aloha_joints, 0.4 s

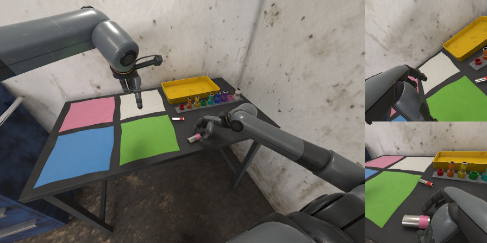R joints -9 67 -2 125 75 -49 44, 501 -267 825, -6 62 -78, 99 -5 -11, 24, tips 17 18 123, 26 74 125, 6 43 74, -13 40 67. L joints 103 41 -77 80 -105 78 -116, 605 -49 1024, 0 0 -100, -100 0 0, 71, tips 17 13 122, 29 -105 124, 6 -44 75, -13 -40 67. Torso joints 550. Base. Camera 127 -32 1311, 68 -28 -68, -38 -92 0
[1.804, 0.711, -1.337, 1.395, -1.827, 1.358, -2.033, 0.74, 0.017, 0.013, 0.122, 0.029, -0.105, 0.124, 0.006, -0.044, 0.075, -0.013, -0.040, 0.067, -0.155, 1.163, -0.032, 2.180, 1.307, -0.860, 0.775, 0.25, 0.017, 0.018, 0.123, 0.026, 0.074, 0.125, 0.006, 0.043, 0.074, -0.013, 0.040, 0.067, 0.550, 0.000, 0.000, 0.000]

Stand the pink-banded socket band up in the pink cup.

[1.804, 0.711, -1.337, 1.395, -1.827, 1.358, -2.033, 0.74, 0.017, 0.013, 0.122, 0.029, -0.105, 0.123, 0.006, -0.044, 0.075, -0.013, -0.040, 0.067, -0.153, 1.159, -0.041, 2.172, 1.301, -0.855, 0.770, 0.25, 0.017, 0.018, 0.123, 0.026, 0.074, 0.125, 0.006, 0.044, 0.074, -0.013, 0.041, 0.066, 0.550, 0.000, 0.000, 0.000]
